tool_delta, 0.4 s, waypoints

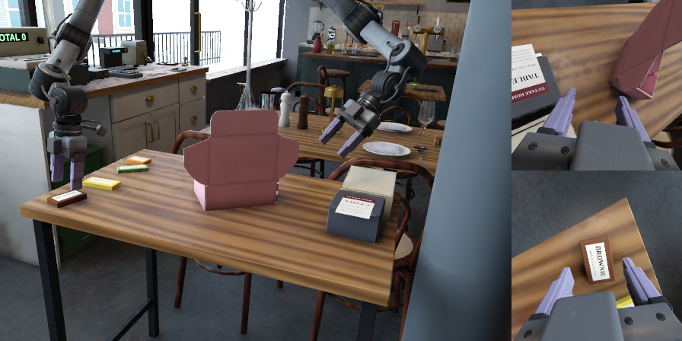R -473 427 1036, -8 99 -11, -81 0 59, 76. L 215 305 1054, -63 74 -22, -57 -25 79, 61. Camera 1305, 2 34 94, 100 -5 0

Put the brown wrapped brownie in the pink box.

R496501540500500500493 L500500500
